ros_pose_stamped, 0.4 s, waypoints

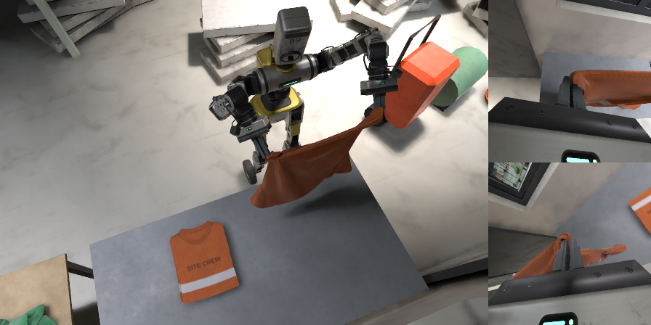R 557 -314 1499, 72 20 -67, -23 -84 -50, 4. L 557 117 1500, 73 -14 -66, -19 -98 0, 3. Base. Camera 1018 -526 2430, -44 13 -89, 35 94 -4
right_pose: {position: {x: 0.5570, y: -0.3142, z: 1.4995}, orientation: {x: -0.889, y: 0.210, z: -0.356, w: 0.196}}
right_gripper: {position: 0.0042}
left_pose: {position: {x: 0.5571, y: 0.1174, z: 1.4998}, orientation: {x: 0.908, y: -0.089, z: 0.408, w: 0.039}}
left_gripper: {position: 0.0026}
base: {forward: 0.0000, left: 0.0000, turn_left: 0.000}

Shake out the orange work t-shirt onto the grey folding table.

right_pose: {position: {x: 0.5582, y: -0.3162, z: 1.5070}, orientation: {x: -0.902, y: 0.104, z: -0.390, w: 0.152}}
right_gripper: {position: 0.0000}
left_pose: {position: {x: 0.5585, y: 0.1227, z: 1.5070}, orientation: {x: 0.905, y: -0.066, z: 0.419, w: 0.031}}
left_gripper: {position: 0.0000}
